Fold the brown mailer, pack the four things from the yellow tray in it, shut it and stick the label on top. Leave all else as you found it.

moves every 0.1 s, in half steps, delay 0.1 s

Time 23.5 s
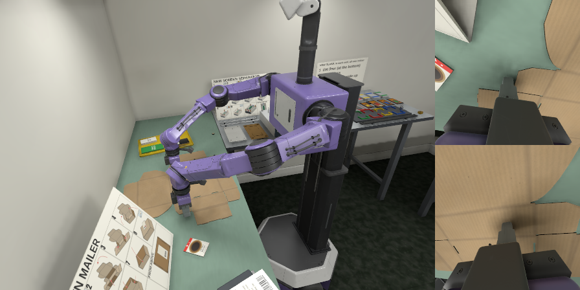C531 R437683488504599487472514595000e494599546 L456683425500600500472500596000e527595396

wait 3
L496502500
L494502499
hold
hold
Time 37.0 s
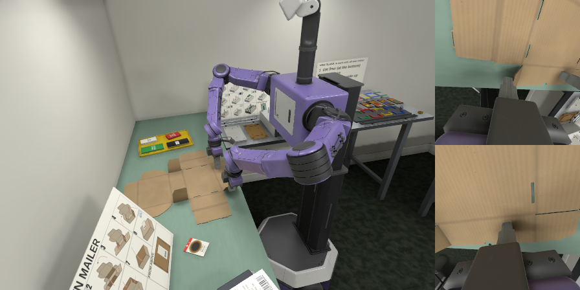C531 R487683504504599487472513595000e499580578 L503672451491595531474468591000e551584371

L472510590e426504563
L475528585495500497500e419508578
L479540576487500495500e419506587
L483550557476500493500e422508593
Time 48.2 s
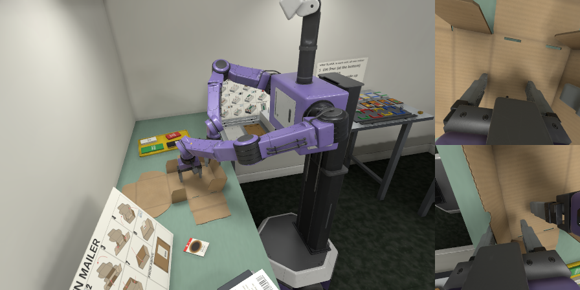C531 R482673497491600499404491472055e498573569 L454682485494598520596500527084e519606424

hold
hold
hold
hold
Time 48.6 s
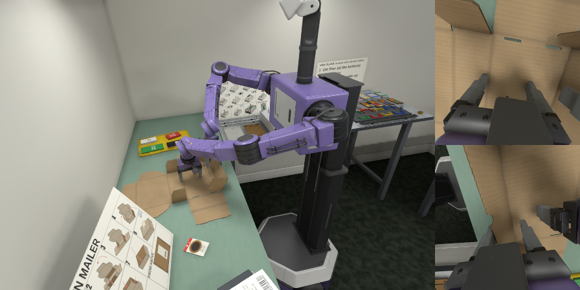C531 R483673497500600500404500472055e497575567 L454682485494598520596500527084e519606424

hold
R496502500500502500460
R496502500500502500460
R496502500500500500460
R493508500500500500482
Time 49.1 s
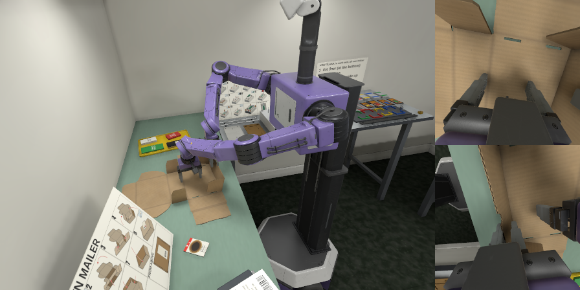C531 R484672497500600500404500472018e497574567 L454682485494598520596500527084e519606424

hold
hold
L498504499
L494484499500498500500
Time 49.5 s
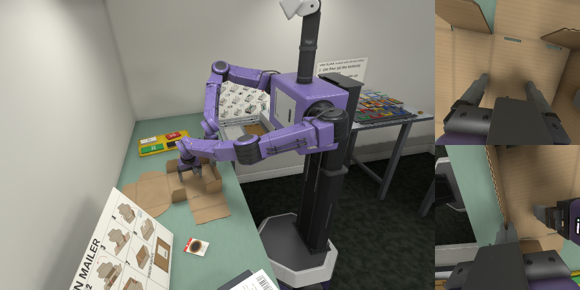C531 R482672496498600499404498472004e497574567 L454682485494598520596500527084e519606424

L484466476497496498500e499486490
R505510503 L470452441490496497500e495478488
L461454401482498494500e495476488
L457468372476498493500e495480492
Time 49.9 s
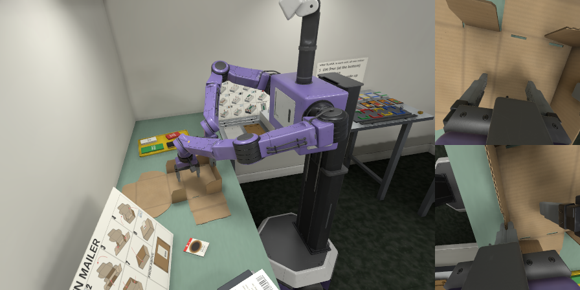C531 R482672496498600499404498472004e497574567 L451677480495598517596500529085e519604422

L460482358475500492500e499486490
L471492353475500492500e506490478
L486498366481500493500e507494465
L501502392e512494449
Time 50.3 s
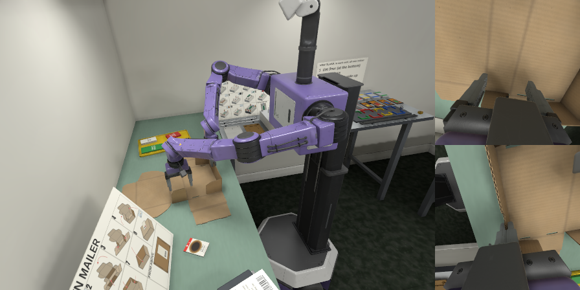C531 R482672496498600499404498472004e497574567 L445674458499600504596500529085e519601420

L507504425494500499500e513496450
L508502458
hold
hold
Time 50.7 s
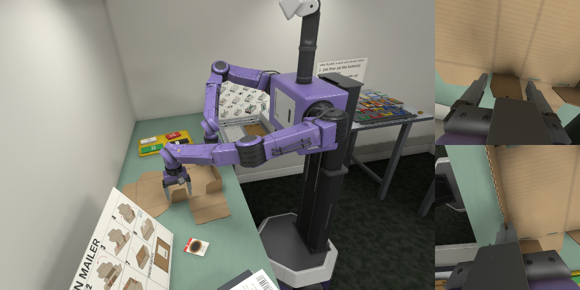C531 R482672496498600499404498472004e497574567 L446675447500600500596500529085e520601413

hold
hold
L511502504
L522502506
L522500506
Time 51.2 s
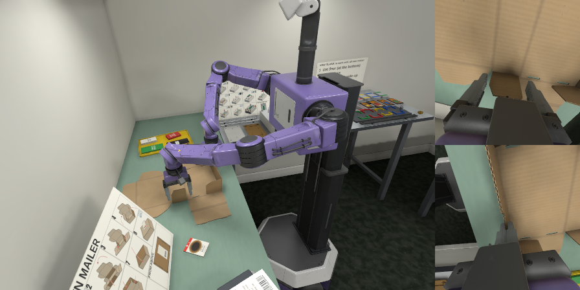C531 R482672496498600499404498472004e497574567 L447675446500600500596500529085e521600412

L516498505
L513492505
L515484506
L524474507
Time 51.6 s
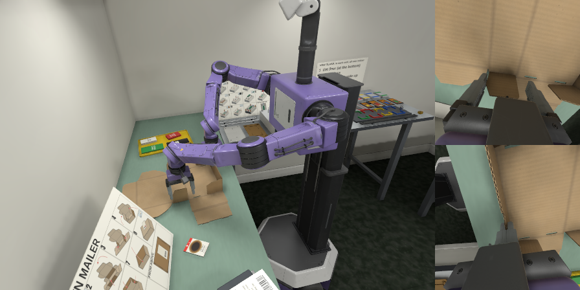C531 R482672496499600499404499471003e497574567 L449674447500600500596500529086e521599409

L532468509
L543466514
L551470516e515476462
L558476520e514482464
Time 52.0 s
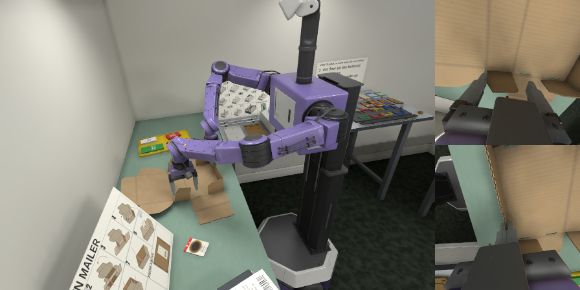C531 R483672496500600500405499470003e497574568 L454668448499600500596501529087e523595404

L562484520
L562492520
L562502520
L561510519
